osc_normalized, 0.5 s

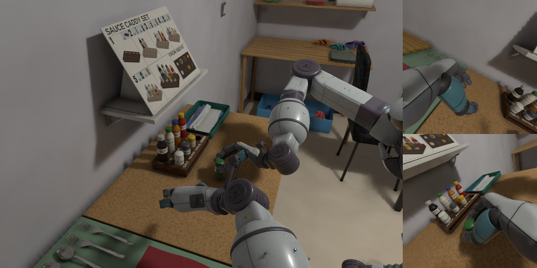R 737 -70 66, 76 34 -55, 41 -91 0, 30, tips 22 33 153, 30 82 154, 6 85 155. L 769 197 145, 46 -65 -61, -81 -58 1, 56, tips 22 -20 153, 30 -96 154, 6 -96 155. Base. Camera 487 792 768, 30 -79 -53, -94 -35 0

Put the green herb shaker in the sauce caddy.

[0.050, -0.082, 0.086, 0.003, 0.006, 0.021, 0.76, 0.003, 0.017, -0.005, -0.006, -0.018, -0.002, 0.000, -0.008, -0.001, 0.000, 0.000, 0.000, 0.000, 0.000, 0.000, 0.07, 0.000, 0.000, 0.000, 0.000, 0.000, 0.000, 0.000, 0.000, 0.000, 0.000, 0.000, 0.000]
